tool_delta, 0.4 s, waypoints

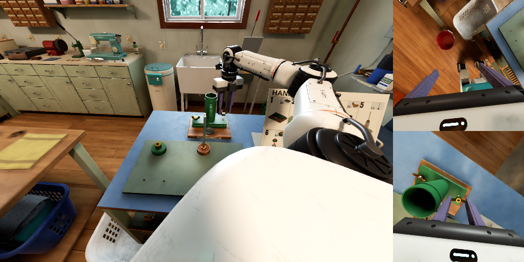R 142 390 622, 0 100 0, 95 0 31, 44. L -310 206 -61, 0 100 0, 57 0 82, 128. Base. Head -55 40. Camera 494, 0 65 76, 100 0 0

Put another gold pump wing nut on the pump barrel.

R498501508501500500490 L500500500 B500500500
